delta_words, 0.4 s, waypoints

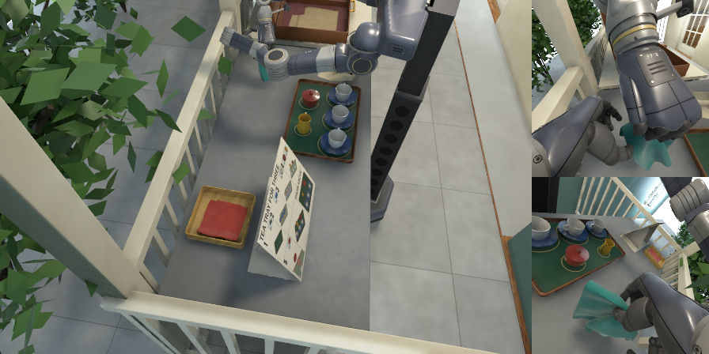R 19 1077 1450, 0 100 0, 14 0 -99, 0, tips 16 40 123, 17 56 124, 7 45 63, -10 43 56, -22 42 51. L -45 1085 1462, 50 87 4, 8 0 -100, 31, tips 15 -15 124, 15 -79 126, 6 -44 74, -10 -40 66, -21 -39 59. Base. Camera 1270, 0 82 57, 100 0 0

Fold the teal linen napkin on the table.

R right 0 open 1t500505498i501495498m500500500r500500500l500500500 L right 11 down 15 open 1t500500500i500501500m500500499r500500499l500500500 B500500500
